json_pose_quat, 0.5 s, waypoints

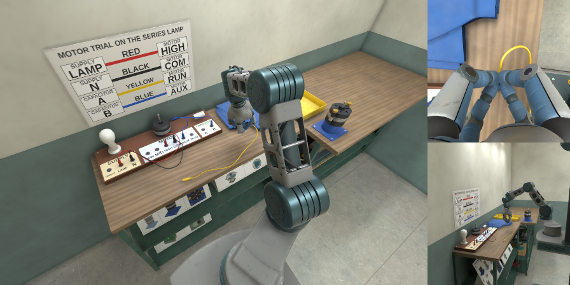R 559 -286 105, 4 -28 -96, -79 58 -20, 4, tips 0 -9 155, 10 0 155, 0 14 157, -12 0 157. Base. Camera 11 128 750, 60 -29 -74, -44 -90 0
{"arm": {"position": [0.559, -0.286, 0.105], "rotation": [0.045, 0.440, -0.887, 0.133], "gripper": 0.004, "thumb": [0.000, -0.009, 0.155], "index": [0.010, 0.000, 0.155], "middle": [0.000, 0.014, 0.157], "ring": [-0.012, 0.000, 0.157]}, "base": [0.000, 0.000, 0.000]}

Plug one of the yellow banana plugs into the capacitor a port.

{"arm": {"position": [0.579, -0.249, 0.111], "rotation": [0.057, 0.517, -0.813, 0.262], "gripper": 0.000, "thumb": [0.000, 0.000, 0.150], "index": [-0.004, 0.000, 0.146], "middle": [0.000, -0.005, 0.146], "ring": [0.007, 0.000, 0.146]}}
